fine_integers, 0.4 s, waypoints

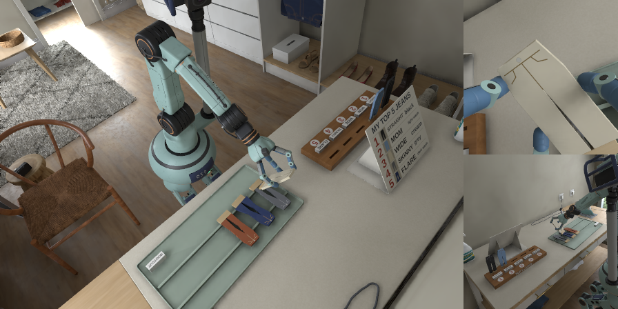R 489 69 163, 71 12 -69, -51 -59 -63, 72, tips 0 -42 146, 42 24 147, -35 21 146. Base. Camera 928 -404 1001, -56 37 -74, 67 72 -15
48884,6892,16284,-22934,10858,-8938,7192,0,-4184,14647,4232,2444,14665,-3546,2095,14600,0,0,0

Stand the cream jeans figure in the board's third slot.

49544,22058,19149,-21029,8978,-10521,5695,0,-3678,14571,2990,1621,14482,-2899,2194,14500,6,11,0
